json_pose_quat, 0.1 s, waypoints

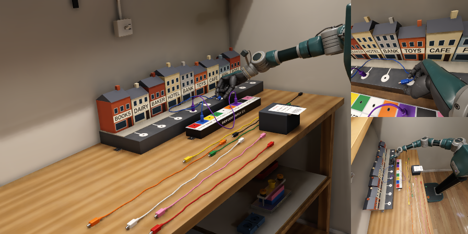R 726 -235 64, 7 70 -71, 99 -10 0, 13, tips 15 27 125, 15 66 125, 6 43 75, -10 40 66, -21 39 60. Base. Camera -220 1153 550, 62 -71 -32, -77 -64 -8
{"arm": {"position": [0.726, -0.235, 0.064], "rotation": [0.256, -0.686, -0.619, -0.282], "gripper": 0.013, "thumb": [0.015, 0.027, 0.125], "index": [0.015, 0.066, 0.125], "middle": [0.006, 0.043, 0.075], "ring": [-0.010, 0.040, 0.066], "little": [-0.021, 0.039, 0.060]}, "base": [0.000, 0.000, 0.000]}

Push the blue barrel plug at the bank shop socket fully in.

{"arm": {"position": [0.728, -0.231, 0.062], "rotation": [0.258, -0.684, -0.621, -0.282], "thumb": [0.014, 0.027, 0.124], "index": [0.015, 0.067, 0.125], "little": [-0.022, 0.039, 0.060]}, "base": [0.000, 0.001, 0.000]}
